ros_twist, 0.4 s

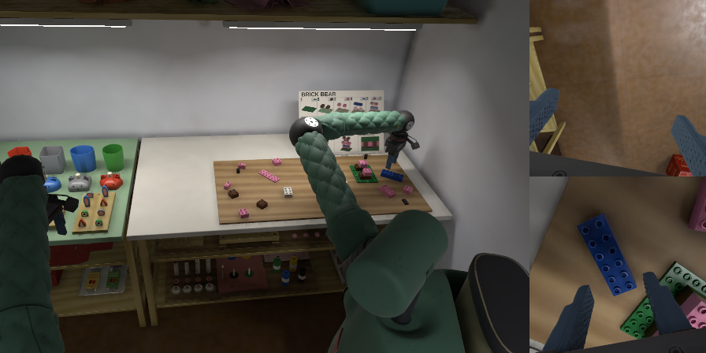R -53 -1050 81, 0 0 -100, 46 89 0, 49. L 865 -52 326, 0 0 -100, 0 100 0, 110. Base. Camera 268 564 1071, 12 -81 -58, -98 -18 6

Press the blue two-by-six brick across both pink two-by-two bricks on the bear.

right_twist: {linear: {x: -0.037, y: 0.006, z: -0.052}, angular: {x: 0.01, y: -0.01, z: 0.39}}
right_gripper: {position: 0.049}
left_twist: {linear: {x: 0.000, y: 0.000, z: 0.000}, angular: {x: 0.00, y: 0.00, z: 0.00}}
left_gripper: {position: 0.110}
cmd_vel: {linear: {x: 0.000, y: 0.000}, angular: {z: 0.000}}
